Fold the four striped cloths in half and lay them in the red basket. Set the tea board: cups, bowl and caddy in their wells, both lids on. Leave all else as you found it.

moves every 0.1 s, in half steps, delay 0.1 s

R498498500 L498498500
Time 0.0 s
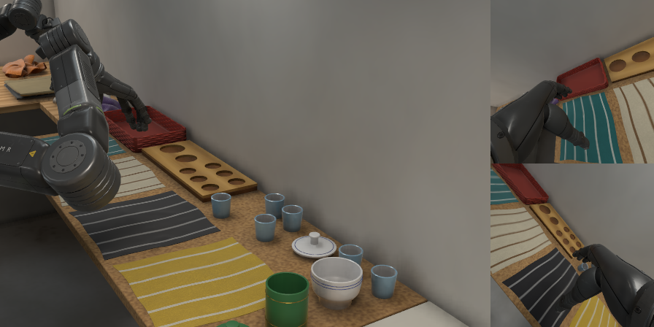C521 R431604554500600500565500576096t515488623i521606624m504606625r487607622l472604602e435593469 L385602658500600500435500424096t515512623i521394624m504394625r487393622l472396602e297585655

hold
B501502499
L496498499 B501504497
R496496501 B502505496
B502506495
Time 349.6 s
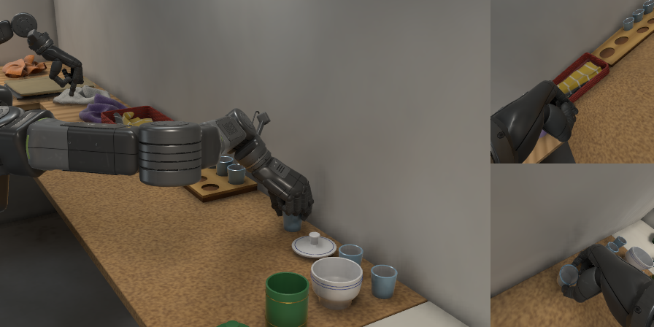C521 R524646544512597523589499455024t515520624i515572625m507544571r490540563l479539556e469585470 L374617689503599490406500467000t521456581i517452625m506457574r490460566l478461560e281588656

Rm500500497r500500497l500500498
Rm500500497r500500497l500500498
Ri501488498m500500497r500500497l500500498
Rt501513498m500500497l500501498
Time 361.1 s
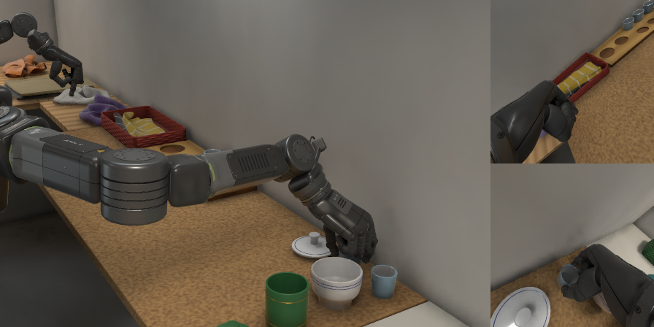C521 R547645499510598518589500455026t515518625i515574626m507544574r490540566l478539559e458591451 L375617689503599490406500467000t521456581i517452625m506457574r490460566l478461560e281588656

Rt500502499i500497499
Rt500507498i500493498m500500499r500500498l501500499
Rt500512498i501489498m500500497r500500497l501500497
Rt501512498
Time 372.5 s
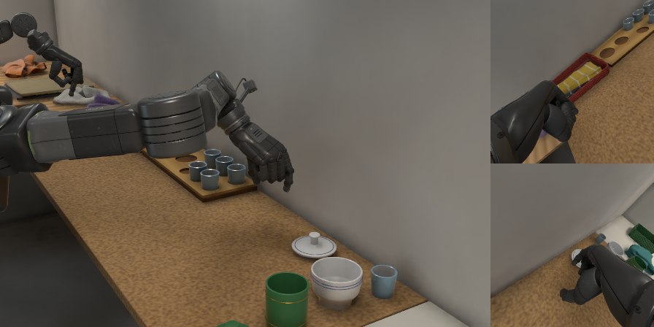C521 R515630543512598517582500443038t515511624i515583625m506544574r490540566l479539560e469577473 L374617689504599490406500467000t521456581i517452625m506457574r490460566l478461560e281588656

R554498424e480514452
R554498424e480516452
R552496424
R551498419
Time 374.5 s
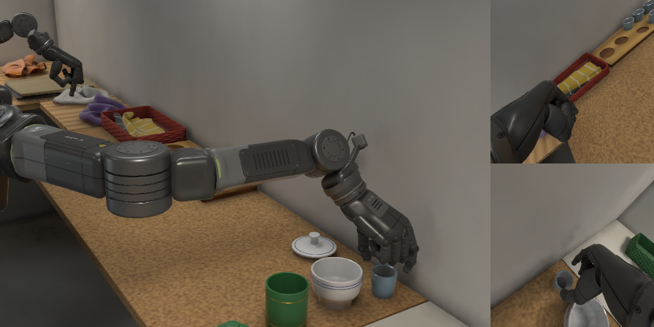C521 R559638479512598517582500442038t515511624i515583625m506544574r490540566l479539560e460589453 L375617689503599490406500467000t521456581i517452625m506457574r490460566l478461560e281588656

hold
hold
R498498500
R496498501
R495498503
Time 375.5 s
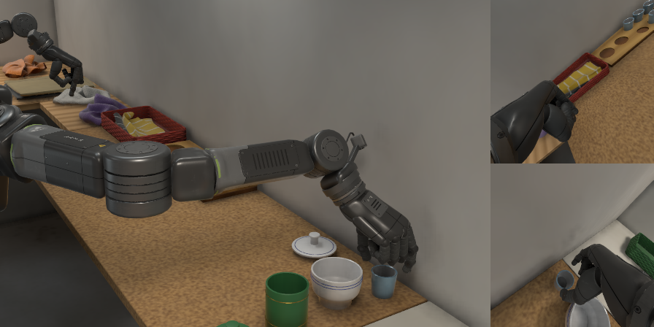C521 R559639480513598517581499442038t515511624i515583625m506544574r490540566l479539560e460589453 L375617689503599490406500467000t521456581i517452625m506457574r490460566l478461560e281588656

R496536499
R498534502
R498520500
R498506500
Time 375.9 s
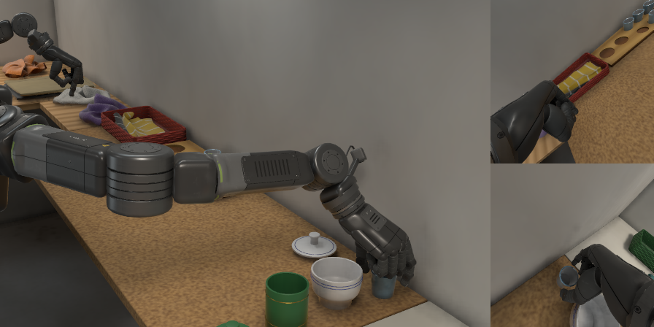C521 R559646480512598517581500441038t515511624i515583625m506544574r490540566l479539560e460589454 L375617689503599490406500467000t521456581i517452625m506457574r490460566l478461560e281588656

hold
hold
Rt500505500i500495500
hold
Rt500505500i500495500
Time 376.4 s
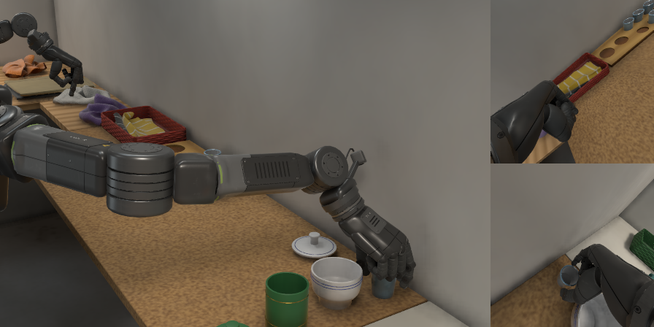C521 R558646480512598517581500441033t515514624i515579625m506544574r490540566l479539560e460589454 L375617689503599490406500467000t521456581i517452625m506457574r490460566l478461560e281588656

Rt500504500i500495500
Rt500503500i500495500
Rt500504500i500495500
Rt500504500i500495500
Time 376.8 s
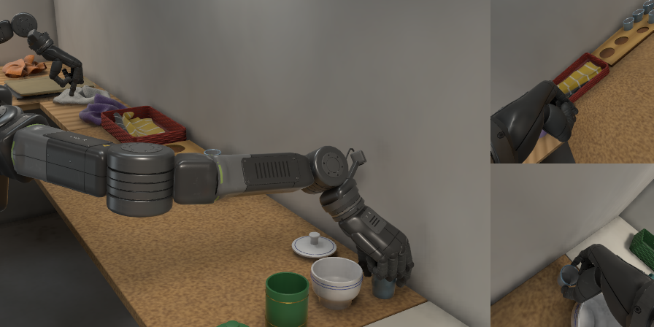C521 R558646480512598517581500441026t515518624i515574625m506544574r490540566l479539560e460589454 L375617689503599490406500467000t521456581i517452625m506457574r490460566l478461560e281588656

Rt500504500i500495500
Rt500501500i500498500
Rt501505499i501494499m500500499r500500499l500500499
Rt501510498i501490498m500500497r500500497l500500497
Rt501512498i501489498l501500497
Rt501512498i501488497m500500497r500500497l501501497
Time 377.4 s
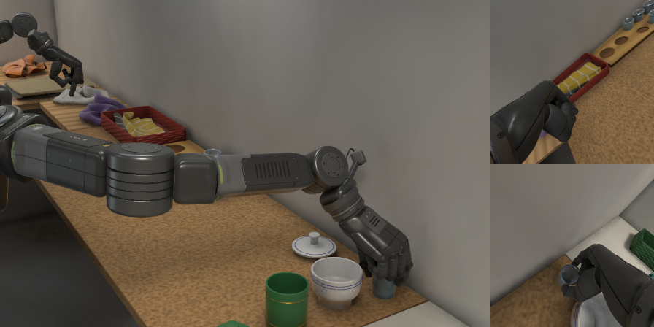C521 R559646480512598517581500441023t515520624i515572625m506544572r490540564l479539558e460589454 L375617689503599490406500467000t521456581i517452625m506457574r490460566l478461560e281588656

Rm500500497r500500497l501501497
Rm500500497
Rm500500497r500500497l500500498
hold
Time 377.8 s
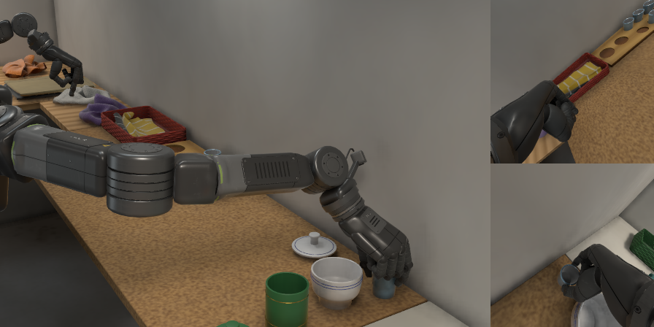C521 R559646480512598517581500441023t515520624i515571625m506544567r490540560l479540554e460589454 L375617689503599490406500467000t521456581i517452625m506457574r490460566l478461560e281588656

R496494499i501489498m500500497r500501497l500500498
R496480499
R498462502t500512498m501500497r500501498l500501498
R494446509502500498500
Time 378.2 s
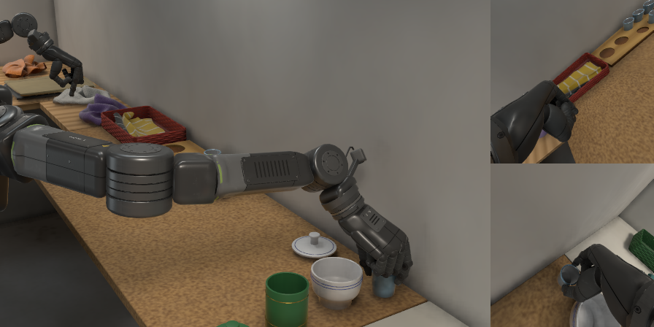C521 R558643480512598517581500441023t515520624i515572625m506544564r490541557l479540552e460589454 L375617689503599490406500467000t521456581i517452625m506457574r490460566l478461560e281588656

R487440522i502488498m500501498r500501499l500501499
R472442541
R462450561
R456466568500498500500t501512498r499501499l500501500
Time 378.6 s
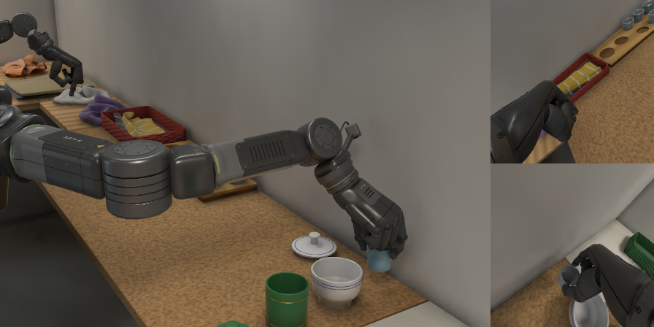C521 R553632489513598517581500441023t515520624i515571625m506545562r490542557l478541551e459589453 L375617689503599490406500467000t521456581i517452625m506457574r490460566l478461560e281588656

R456478568
R454488566500498500500
R452490567500496500500
R450490567
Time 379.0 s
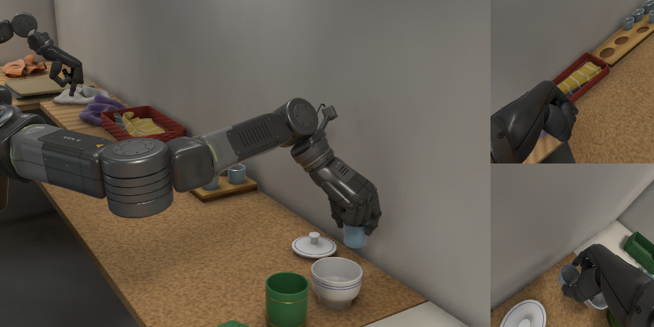C521 R546630500513598517582500442023t515520624i515571625m506545562r489543556l478542551e460588453 L375617689503599490406500467000t521456581i517452625m506457574r490460566l478461560e281588656

R450492567500494502500
R450492567
R448494566500494500500
R449494564e513486517
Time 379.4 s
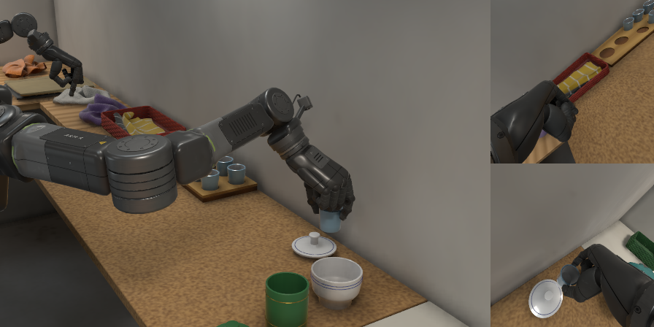C521 R536629514512598517584500445023t515520624i515571625m506545562r489543556l478542551e461587455 L375617689503599490406500467000t521456581i517452625m506457574r490460566l478461560e281588656

R449494562500496500500e514484520
R449494562500496502500e516484522
R447496564500494502500e517488524
R445496563502494500500e517486526
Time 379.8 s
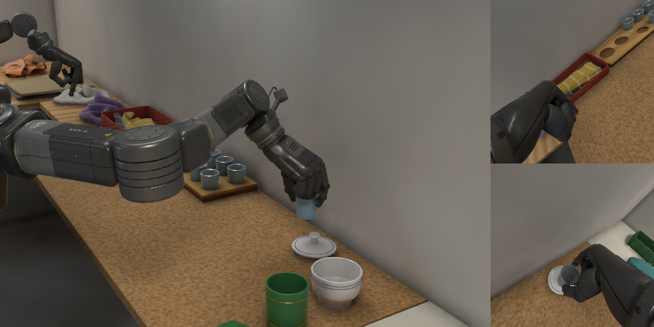C521 R525628528511598517585500448023t515520624i515571625m506545562r489543556l478542551e464584460 L375617689503599490406500467000t521456581i517452625m506457574r490460566l478461560e281588655

R445494561502494500500e516484528
R446494559e518482531
R446496559500494502500e516482537
R445496561e516482538
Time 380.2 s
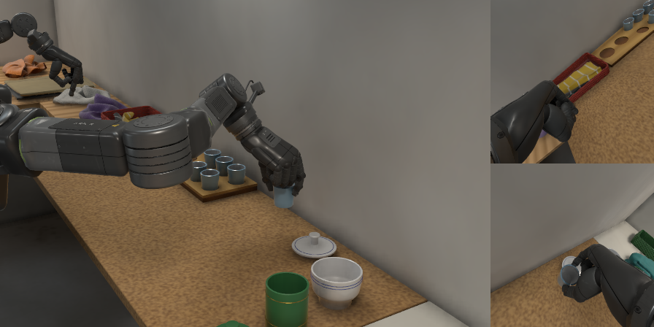C521 R516628538511598518587500450023t515520624i515571625m506545562r489543556l478542551e467581465 L374617689504599490406500467000t521456581i517452625m506457574r490460566l478461560e281588655

R446496559500494500500e515480542
R445496561
R443496561500496500500
R445496561500496500500t502512498r500501500
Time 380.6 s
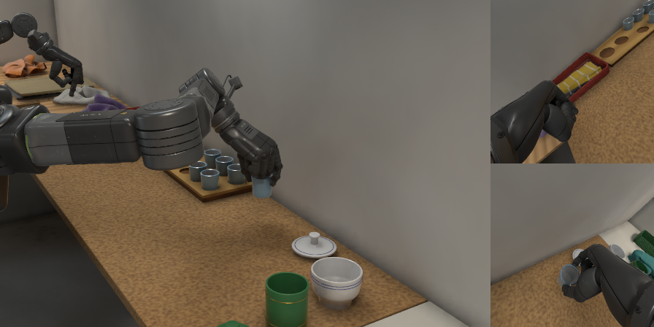C521 R505627550510598518588500453023t515520624i515571625m506545562r489543556l478542551e470577475 L374617689503599490406500467000t521456581i517452625m506457574r490460566l478461560e281588655

R447496560
R447498562
R447498562500498502500
R449498564e511480570
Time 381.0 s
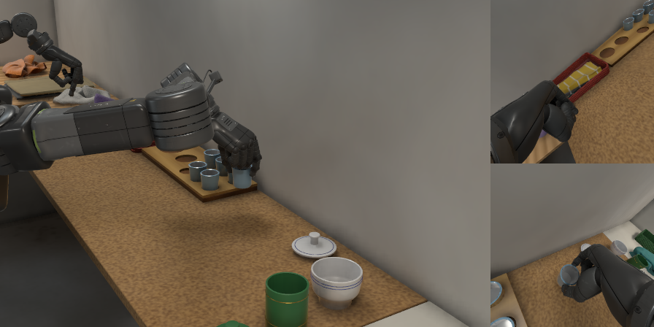C521 R495627562510598518589500454023t515520624i515571625m506545562r490543556l478542551e473574487 L374617689503599490406500467000t521456581i517452625m506457574r490460566l478461560e281588655

R451496563502498500500e506478573
R451496565e503478577
R452498565
R456498568
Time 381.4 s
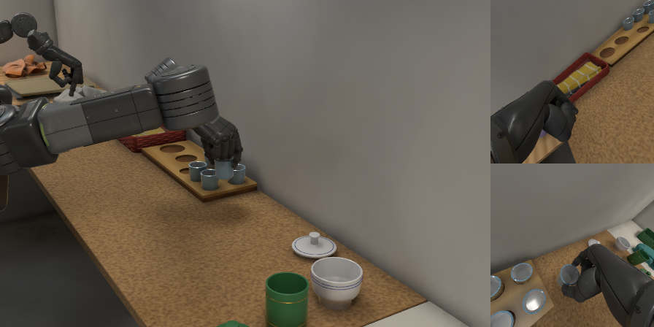C521 R485627575510598519589500455023t515520624i515571625m506545562r490543556l478542551e474570502 L374617689503599490406500467000t521456581i517452625m506457574r490460566l478461560e281588656

R456498566
R456498566
R456498566
R460498569e477478583
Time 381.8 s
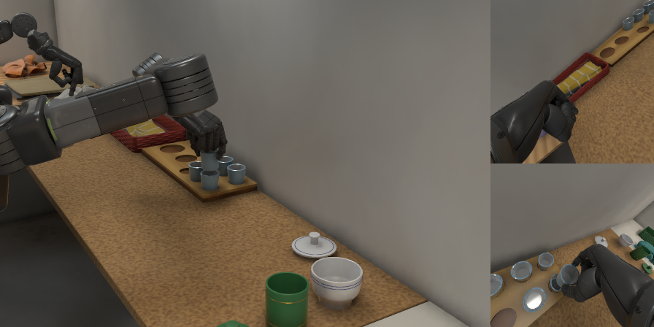C521 R477627589510598519589500455023t515520624i515571625m506545562r490543556l478542551e472569517 L374617689503599490406500467000t521456581i517452625m506457574r490460566l478461560e281588655

R460498569e469468581
R459498571
R459498571
R462506569
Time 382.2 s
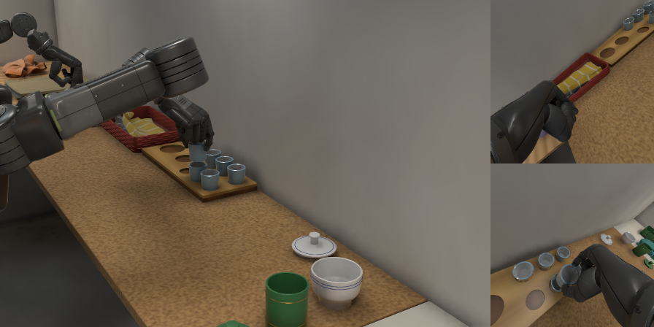C521 R469628603510598519589500455023t515520624i515571625m506545562r490543556l478542551e466565533 L374617689504599490406500467000t521456581i517452625m506457574r490460566l478461560e281588655

R467508566
R474526553
R479542538
R490550516
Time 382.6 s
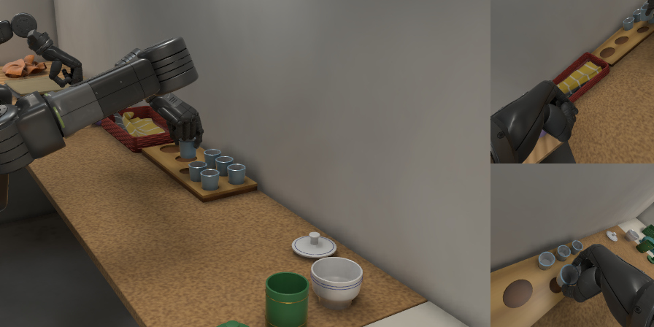C521 R463633615510598519589500455023t515520624i515571625m506545562r490543556l478542551e461569545 L374617689504599490406500467000t521456581i517452625m506457574r490460566l478461560e281588655

R497544503
R501526496
R501508496
hold
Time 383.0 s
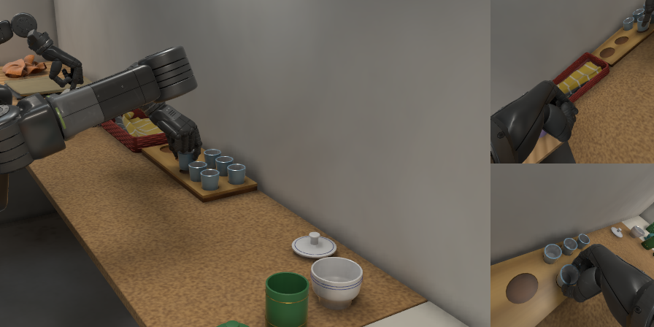C521 R463639615510598519589500455023t515520624i515571625m506545562r490543556l478542551e461572546 L374617689504599490406500467000t521456581i517452625m506457574r490460566l478461560e281588655

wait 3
R501498496
R503498495
hold
hold
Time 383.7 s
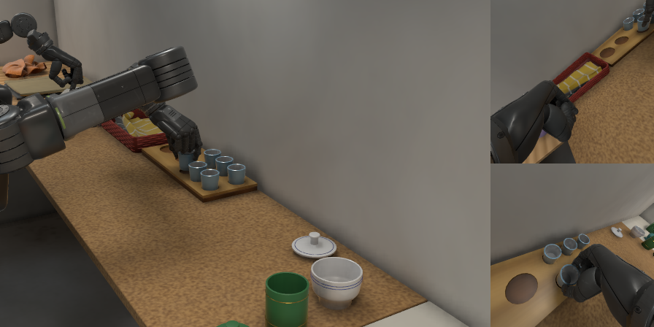C521 R463639615510598519589500455023t515520624i515571625m506545562r490543556l478542551e462572546 L374617689504599490406500467000t521456581i517452625m506457574r490460566l478461560e281588655

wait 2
R499502496
R499508496
R499512496498500500500
R500510498
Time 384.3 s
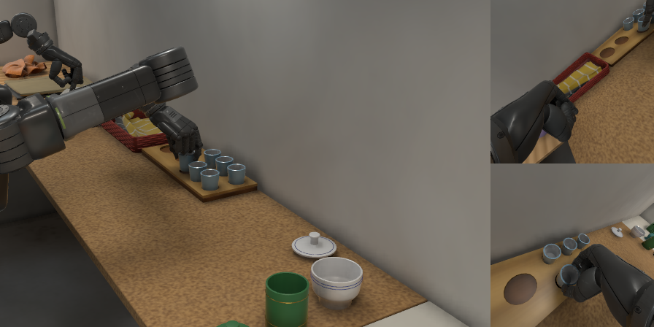C521 R463640615510598519589500455023t515520624i515571625m506545562r490543556l478542551e462573546 L374617689504599490406500467000t521456581i517452625m506457574r490460566l478461560e281588655

R500510498
R500510498
R498510498
hold
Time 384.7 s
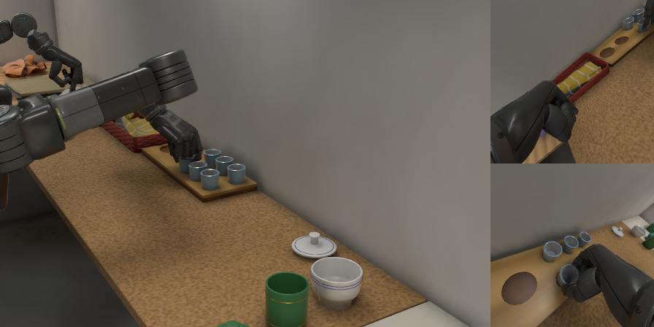C521 R463642615510598518589499455023t515520624i515571625m506545562r490543556l478542551e462574547 L374617689504599490406500467000t521456581i517452625m506457574r490460566l478461560e281588655

R500498498
hold
hold
hold
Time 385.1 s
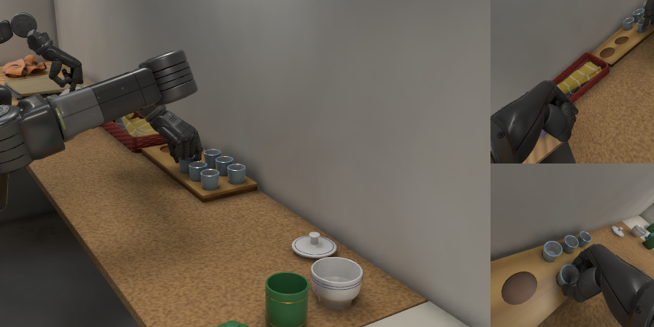C521 R463642615510598518589499455024t516520624i515572626m506545562r490543556l478542551e462574547 L374617689504599490406500467000t521456581i517452625m506457574r490460566l478461560e281588655

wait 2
Rt500507499i500493499
Rt500501500i500499500
Rt500499500i500501500
Rt500499500i500501500
Rt500498500i500502500
Rt500497500i500502500
Rt500493500i500508500m500499503r500498502l500499502
Rt500495500m500499506r500499503l500499503
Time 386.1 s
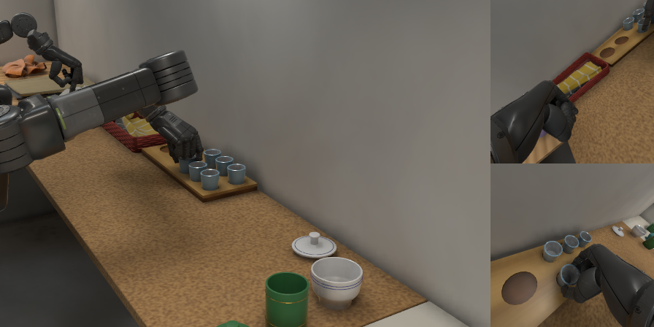C521 R463642615510598518589499455033t515514624i515579626m506544564r490542557l478541552e462574547 L374617689504599490406500467000t521456581i517452625m506457574r490460566l478461560e281588655

Rm500500507r500498507l501498505
Rm500500506l501499503
Rm500500506r500500504l500500503
Rr500500502l500500502
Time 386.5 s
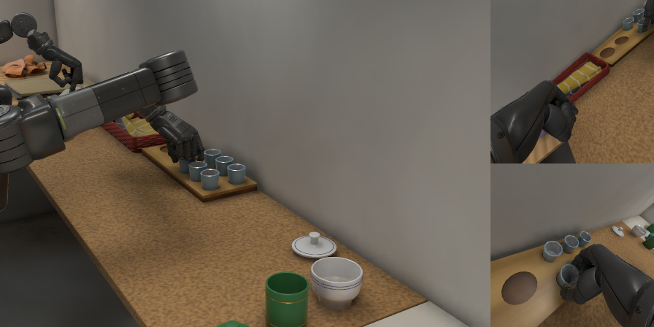C521 R463642615510598518589499455036t515512624i515581626m506544572r490541563l478540556e462574547 L374617689504599490406500467000t521456581i517452625m506457574r490460566l478461560e281588655

Rr500500502
Rl501500501
Rl501500501
R498496498r500499501
R499490496
R499478496l500499501
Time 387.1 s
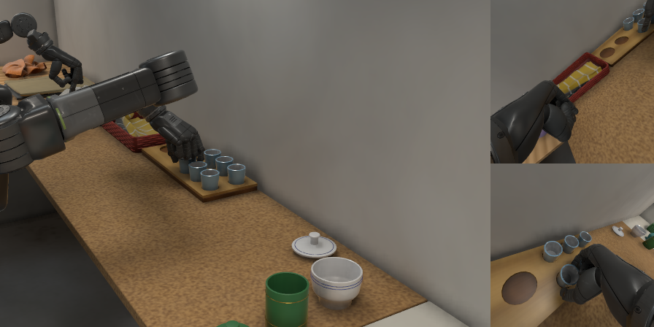C521 R463642615510598518589499455036t515512624i515582626m506544574r490540566l479540559e462574547 L374617689504599490406500467000t521456581i517452625m506457574r490460566l478461560e281588655

R501466496502500502500
R500456498
R502454492
R503454486
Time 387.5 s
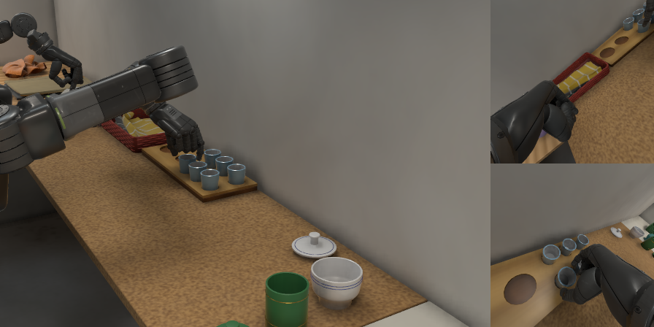C521 R463635614509598519589501455036t515512624i515582626m506544574r490540566l478539559e462570545 L374617689504599490406500467000t521456581i517452625m506457574r490460566l478461560e281588655

R504464480
R507472477
R506484483
hold
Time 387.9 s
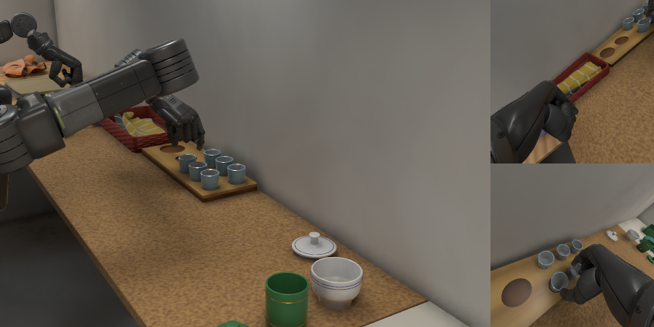C521 R464629611509598519589501455036t515512624i515582626m506544574r490540566l478539559e463567541 L374617689504599490406500467000t521456581i517452625m506457574r490460566l478461560e281588655

hold
hold
Rm500500501
Rt500496501i501506501m500500509
